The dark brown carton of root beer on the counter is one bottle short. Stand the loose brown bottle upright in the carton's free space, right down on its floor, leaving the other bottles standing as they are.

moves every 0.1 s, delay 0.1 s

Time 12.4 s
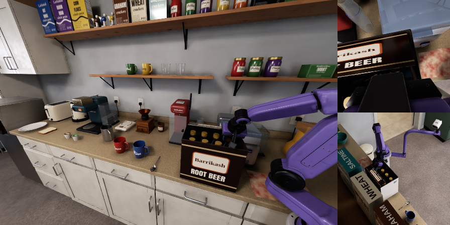C521 R579591383518582554595500469030e617518313

hold
hold
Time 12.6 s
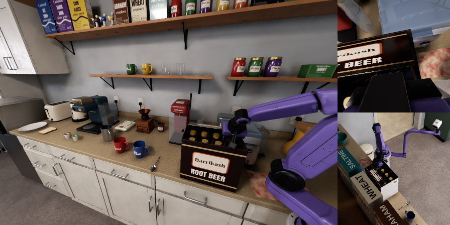C521 R579592383518582554595500468040e617518314

hold
R499497498
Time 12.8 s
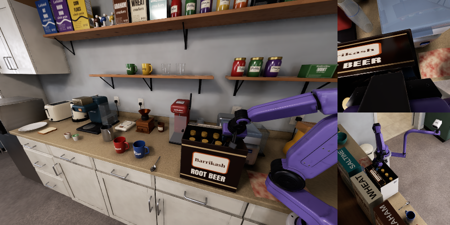C521 R579592383518582554595500468039e617518313

R498491495
R496483490
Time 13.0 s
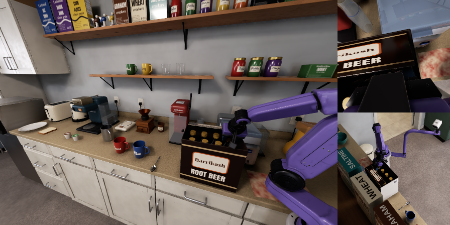C521 R579591382518582554595500468039e618518313

R494474484
R493467479
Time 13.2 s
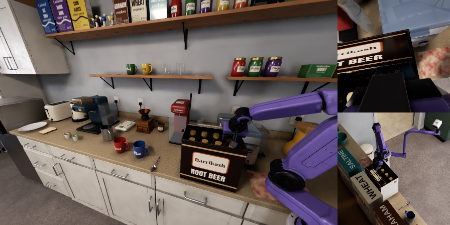C521 R578586380518582554595500468039e621520311

R493461477
R493458478
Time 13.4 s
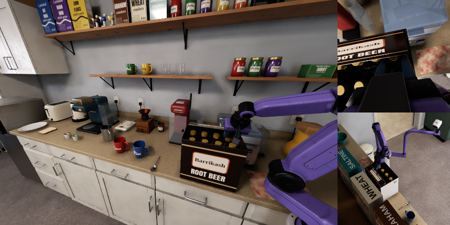C521 R576575373518582554595500469039e624521309

R494459481e506503503
R496469488
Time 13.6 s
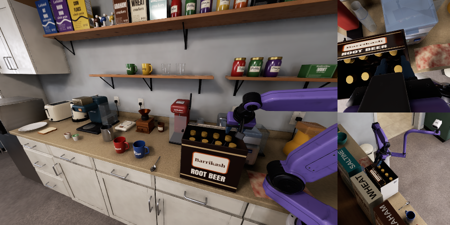C521 R575568370518582554595500469039e625522309

R498486495
hold
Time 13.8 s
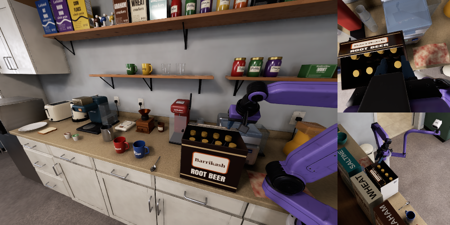C521 R574563368518582554595500469039e625522310

R500501500500500500500
hold
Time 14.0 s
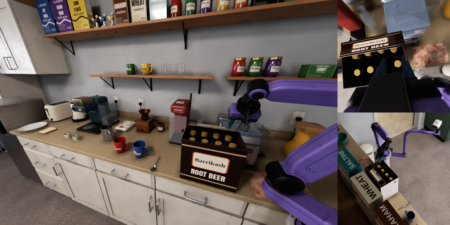C521 R574563368518582554595500469039e625522310

hold
hold
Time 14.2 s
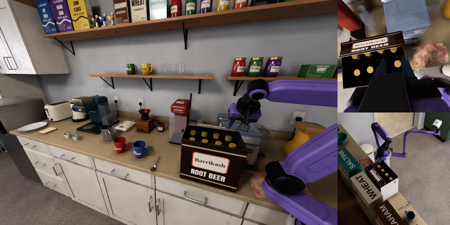C521 R574563368518582554595500469039e625522310

hold
hold
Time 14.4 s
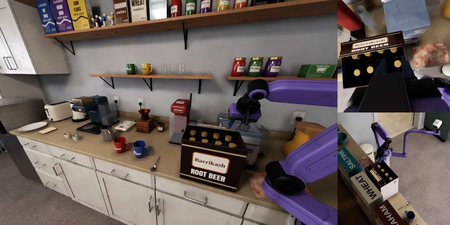C521 R574563368518582554595500469039e625522310

hold
hold
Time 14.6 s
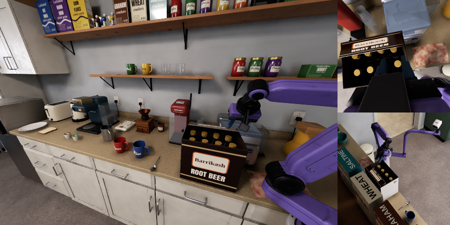C521 R574563368518582554595500469039e625522310

hold
hold
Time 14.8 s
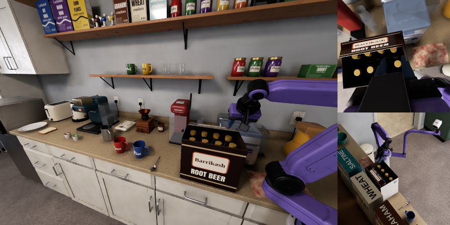C521 R574563368518582554595500469039e625522310

done
